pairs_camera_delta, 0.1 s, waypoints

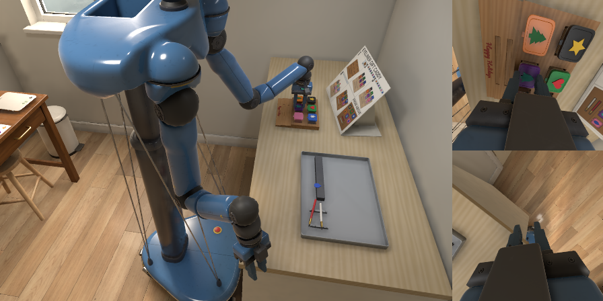R 89 343 932, 20 86 48, -76 44 -47, 28. L 370 -233 1654, 2 74 67, 99 9 -12, 34. Base. Camera 1840, -1 -74 -67

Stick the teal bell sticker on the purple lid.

R: position x=+0 y=+0 z=+1 rotation rx=+0.3 ry=-0.1 rz=-0.5 | L: position x=+0 y=-3 z=-3 rotation rx=+0.0 ry=+0.1 rz=-0.1 grip=-34
